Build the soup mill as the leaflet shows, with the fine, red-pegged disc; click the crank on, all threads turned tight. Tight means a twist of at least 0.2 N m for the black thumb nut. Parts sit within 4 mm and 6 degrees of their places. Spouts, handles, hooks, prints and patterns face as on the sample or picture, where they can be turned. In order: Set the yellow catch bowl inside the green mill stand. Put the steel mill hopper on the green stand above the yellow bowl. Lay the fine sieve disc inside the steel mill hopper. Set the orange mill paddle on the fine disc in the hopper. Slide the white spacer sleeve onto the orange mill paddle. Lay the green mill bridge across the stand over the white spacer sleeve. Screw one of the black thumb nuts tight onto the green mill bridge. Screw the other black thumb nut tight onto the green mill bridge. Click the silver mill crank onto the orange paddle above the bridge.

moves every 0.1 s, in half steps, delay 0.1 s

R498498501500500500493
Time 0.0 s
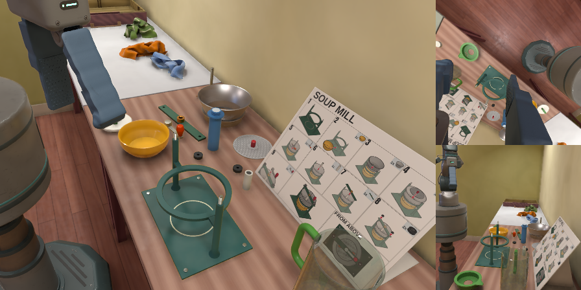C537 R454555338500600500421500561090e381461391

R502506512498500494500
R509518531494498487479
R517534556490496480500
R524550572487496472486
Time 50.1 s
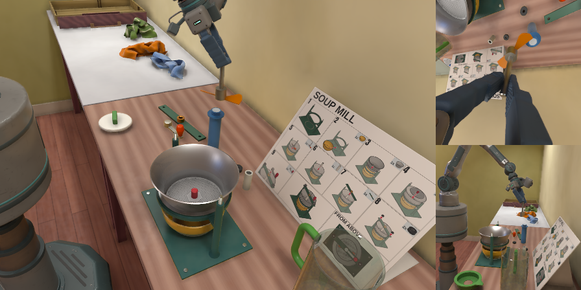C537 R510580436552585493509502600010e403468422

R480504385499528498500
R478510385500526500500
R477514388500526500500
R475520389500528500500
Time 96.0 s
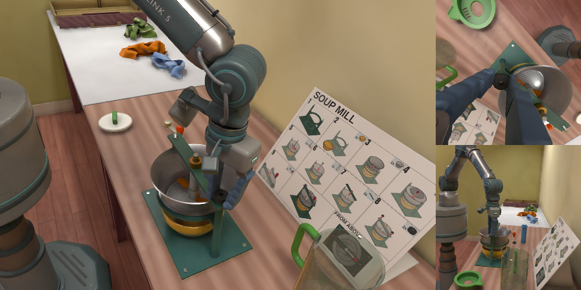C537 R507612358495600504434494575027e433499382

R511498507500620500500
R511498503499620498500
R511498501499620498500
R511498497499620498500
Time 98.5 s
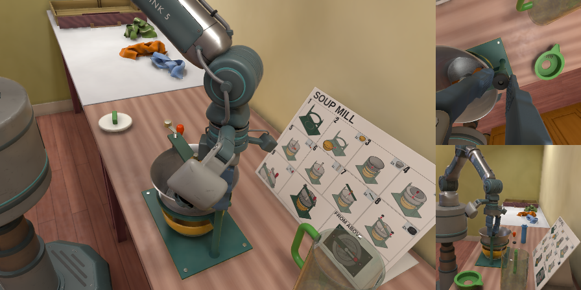C537 R509612352499600494488494401039e433498382

hold
R495496497
R496496495500492500500
R503496497500452500500
R511498501500408500500
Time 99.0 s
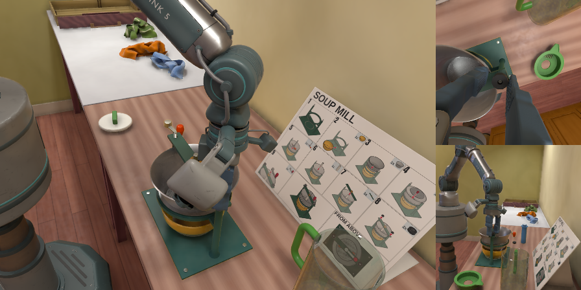C537 R509612351499600494493494400039e433498382

R514498504500382500500
R515498508500378500500
R512496511499378498500
R508498514499378498500
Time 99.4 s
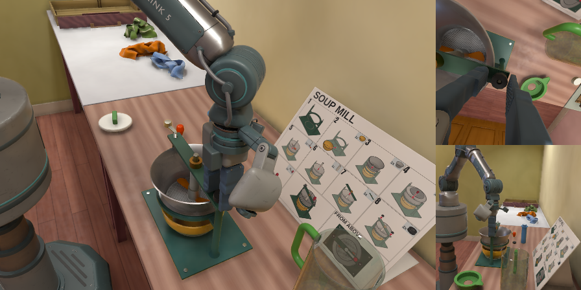C537 R513612352503600495568494427039e433499382

R503496516502378499500
R501496518502380499500
R499498517502380499500
R493498519499378498500
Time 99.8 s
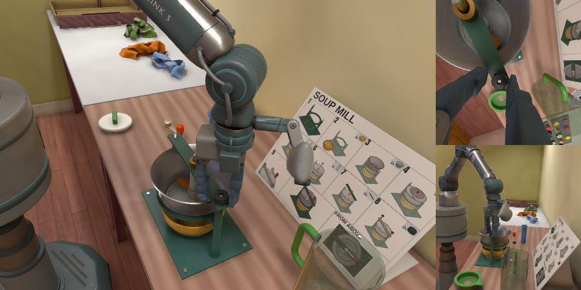C537 R514612356505600500600494505039e433499382

R488498516499378498500
R486496515500378500500
R485496511500380500500
R482496510502380499500
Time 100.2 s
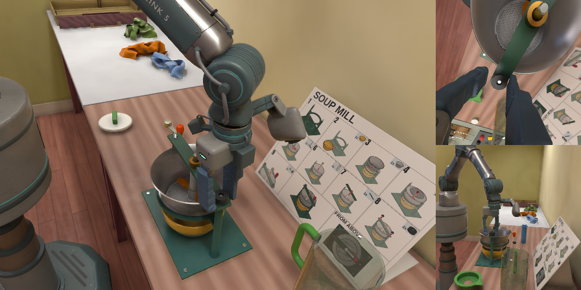C537 R512612359503600504560495580039e433498383

R478496504502378499500
R477496501501378502500
R478498496500378500500
R481498493500378500500
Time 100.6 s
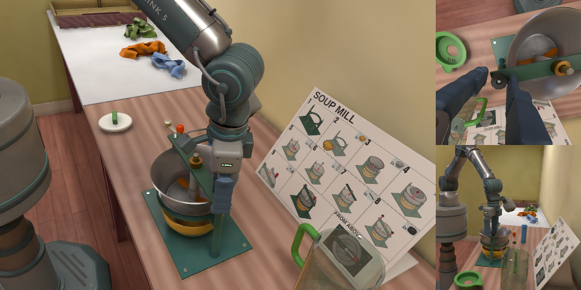C537 R508612360499600506478494597039e433498383

R482496489500380500500
R483496486498380501500
R487498485498378501500
R491498484500378500500
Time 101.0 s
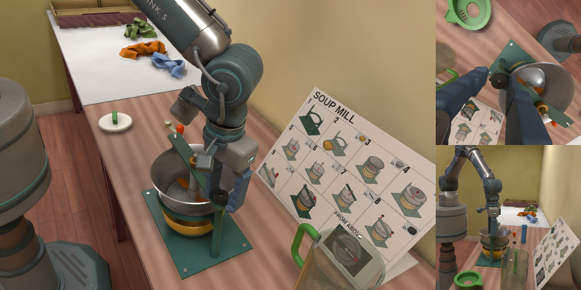C537 R506612358495600503417494556039e432497382

R497498482501380502500
R498496480498380501500
R503496482498378501500
R506496486500386500461
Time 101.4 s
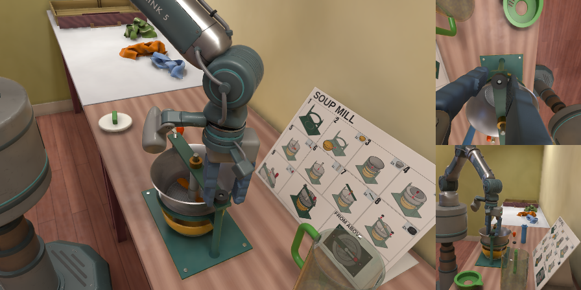C537 R505612354494600498408494462039e433498382

R506500492500428500500
R504500499499472498500
hold
hold
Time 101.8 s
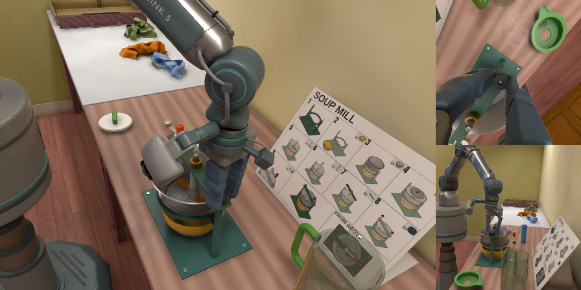C537 R507613353496600496433494426027e433498382

hold
R493498504500548500500
R488498510500598500500
R489496514500622500500
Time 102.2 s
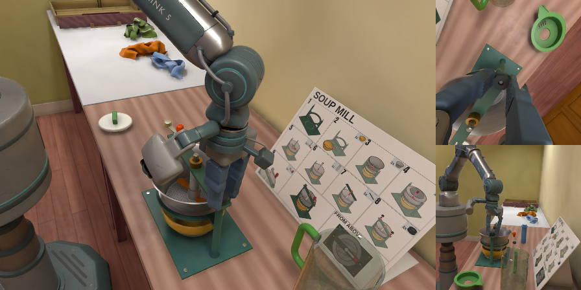C537 R507613353495600496418494443027e433498382

R492496515500622500500
R496498516502622499500
R500498515502622499500
R502498514502620499500
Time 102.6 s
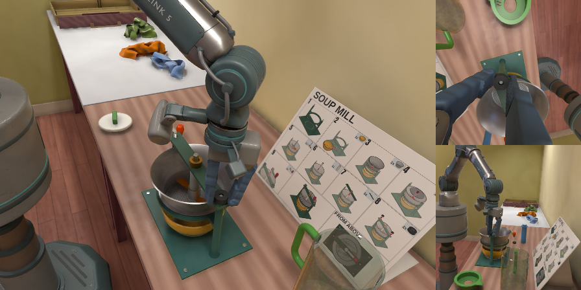C537 R506613356493600500401493516027e433499382

R506498513501620498500
R509498510499622498500
R511498507499622498500
R512498505499622498500
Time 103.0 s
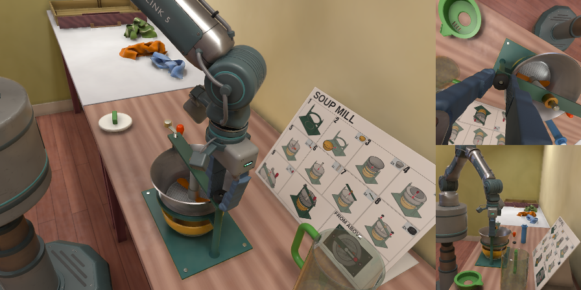C537 R508613359497600505458494590027e433499382

R513498502499622498500
R512496498499622498500
R511496495499622498500
R510496491499622498500
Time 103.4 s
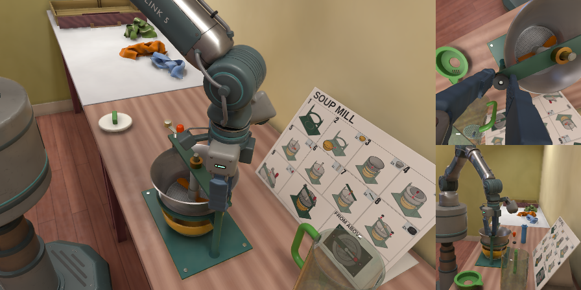C537 R511613359502600506542494591027e433498382

R509496489499622498500
R506496486499622498500
R502496485500622500500
R499496484500622500500
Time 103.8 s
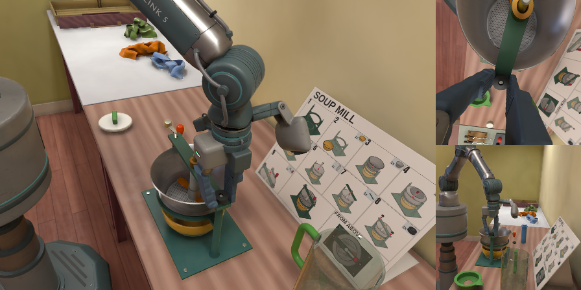C537 R513613357506600502596494526027e433498382

R495498485498622501500
R492498486499620502500
R490498486501620502500
R486498488501622502500
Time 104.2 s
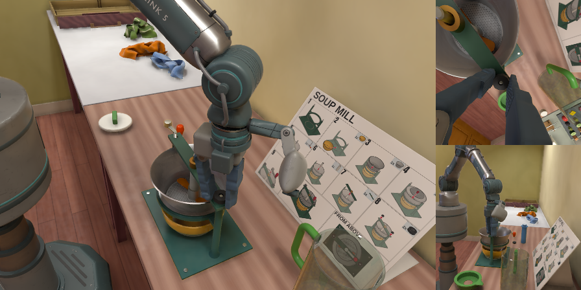C537 R512613354505600497582494444027e433498382

R483498491501622502500
R481498493501622502500
R480498498501614502500
R485498498501574502500
